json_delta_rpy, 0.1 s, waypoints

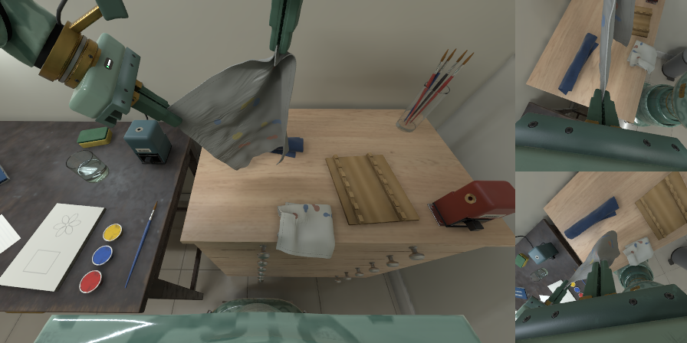R 464 -31 1173, 15 7 -99, -36 -93 -12, 2. L 441 147 1064, 21 -55 -81, -98 -14 -15, 2. Base. Head 0 55. Camera 172 0 1282, 57 0 -82, 0 -100 0

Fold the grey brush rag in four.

{"right": {"position": {"x": -7.8, "y": 4.4, "z": -21.9}, "rotation": {"roll": -2.3, "pitch": -0.6, "yaw": 7.2}, "grip": 0.03}, "left": {"position": {"x": 0.6, "y": 20.2, "z": 13.3}, "rotation": {"roll": 11.0, "pitch": 0.5, "yaw": -0.8}, "grip": 0.03}, "base": {"forward": 0.0, "left": -0.1, "turn_left": 0.0}, "head": {"pan": 0.0, "tilt": -0.2}}
